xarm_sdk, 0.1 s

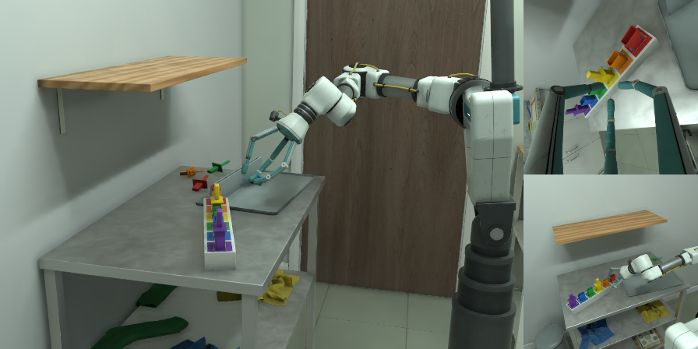R 627 75 143, 57 42 -71, -64 -30 -70, 33, tips 0 -23 199, 20 11 200, -20 12 199. Base. Camera 292 1532 567, 20 -94 -27, -98 -21 1
arm.set_servo_cartesian([626.8, 74.9, 143.5, -135.2, 5.4, -59.3])
arm.set_gripper_position(163)
arm.move_thumb(0.0, -23.0, 199.2)
arm.move_index(20.3, 11.2, 199.7)
arm.move_middle(-19.9, 11.8, 199.2)
base.move(0.0, 0.0, 0.0)

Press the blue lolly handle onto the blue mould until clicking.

arm.set_servo_cartesian([635.7, -15.1, 134.6, -138.4, 20.6, -70.1])
arm.move_index(20.1, 11.1, 199.6)
arm.move_middle(-19.8, 11.3, 199.3)
base.move(0.0, 0.1, 0.0)
